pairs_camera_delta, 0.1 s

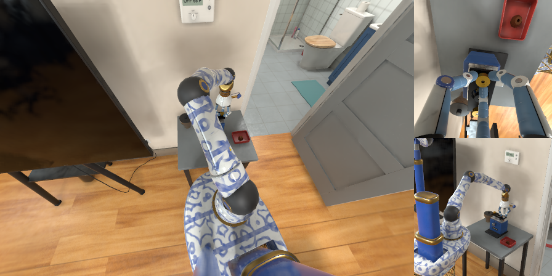R 96 -157 869, 0 56 83, -25 80 -54, 24, tips 0 -20 146, 17 10 146, -17 11 146. Base. Camera 1477, 0 -56 -83

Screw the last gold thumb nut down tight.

position x=+0 y=+0 z=+0 rotation rx=+0.1 ry=+0.9 rz=+1.3 grip=+3 thumb thumb_x=+0 thumb_y=-1 thumb_z=+0 index index_x=+2 index_y=+1 index_z=+0 middle middle_x=-1 middle_y=-1 middle_z=+0 | base forward=+0 left=+0 turn_left=+0.0
